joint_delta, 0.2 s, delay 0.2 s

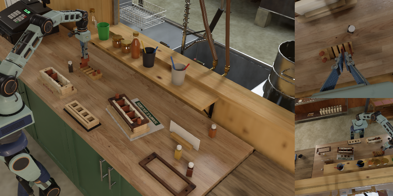R joints -18 54 4 54 -4 72 23, 646 224 1036, 0 0 -100, 2 100 0, 7. Torso joints 432. Base. Camera -349 -1344 2103, 57 55 -61, 72 -69 4

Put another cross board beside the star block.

R515322502745506437497493 B500500500
